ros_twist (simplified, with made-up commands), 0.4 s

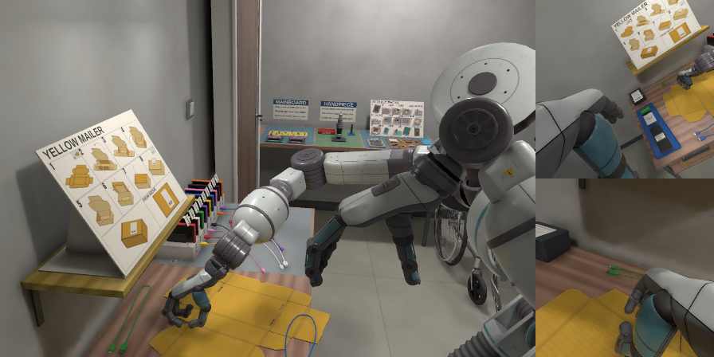R 854 77 31, 0 31 -95, 100 -9 -3, 6, tips 24 39 133, 26 77 135, 9 54 93. L 458 449 479, 0 0 -100, -100 0 0, 119, tips 21 14 152, 30 -130 154, 6 -130 154. Base. Camera 566 998 825, 7 -94 -35, -100 -8 2

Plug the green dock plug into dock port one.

right_twist: {linear: {x: 0.024, y: 0.030, z: -0.005}, angular: {x: 0.00, y: 0.00, z: 0.00}}
right_gripper: {position: 0.006}
right_thumb: {thumb_x: 0.000, thumb_y: 0.000, thumb_z: 0.000}
right_index: {index_x: 0.000, index_y: 0.000, index_z: 0.000}
right_middle: {middle_x: 0.000, middle_y: 0.000, middle_z: 0.000}
left_twist: {linear: {x: 0.000, y: 0.000, z: 0.000}, angular: {x: 0.00, y: 0.00, z: 0.00}}
left_gripper: {position: 0.119}
left_thumb: {thumb_x: 0.000, thumb_y: 0.000, thumb_z: 0.000}
left_index: {index_x: 0.000, index_y: 0.000, index_z: 0.000}
left_middle: {middle_x: 0.000, middle_y: 0.000, middle_z: 0.000}
cmd_vel: {linear: {x: 0.000, y: 0.000}, angular: {z: 0.000}}
